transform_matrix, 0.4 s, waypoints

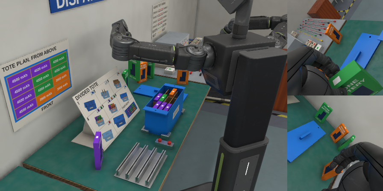R 482 -199 304, 0 0 -100, 65 76 0, 36, tips 12 15 105, 20 64 105, 5 64 106, -8 34 55, -18 32 50. L 511 327 318, -1 5 -100, -38 92 5, 17, tips 13 -24 104, 20 -53 106, 6 -53 105, -8 -33 51, -17 -32 45. Base. Camera -865 821 839, 82 -33 -47, -37 -93 2
right matrix: -0.759 0.651 0.002 0.482 0.651 0.759 0.004 -0.199 0.001 0.004 -1.000 0.304; gripper: 0.036; thumb: 0.012 0.015 0.105; index: 0.020 0.064 0.105; middle: 0.005 0.064 0.106; ring: -0.008 0.034 0.055; little: -0.018 0.032 0.050
left matrix: -0.924 -0.382 -0.013 0.511 -0.383 0.923 0.048 0.327 -0.006 0.049 -0.999 0.318; gripper: 0.017; thumb: 0.013 -0.024 0.104; index: 0.020 -0.053 0.106; middle: 0.006 -0.053 0.105; ring: -0.008 -0.033 0.051; little: -0.017 -0.032 0.045
base: 0.000 0.000 0.000

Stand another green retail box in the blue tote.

right matrix: -0.759 0.651 0.003 0.482 0.651 0.759 0.005 -0.199 0.001 0.006 -1.000 0.304; thumb: 0.013 0.015 0.105
left matrix: -0.995 0.104 0.014 0.444 0.104 0.993 0.058 0.265 -0.008 0.059 -0.998 0.330; gripper: 0.002; thumb: 0.015 -0.042 0.098; index: 0.018 -0.042 0.102; middle: 0.005 -0.045 0.102; ring: -0.008 -0.034 0.051; little: -0.017 -0.033 0.046
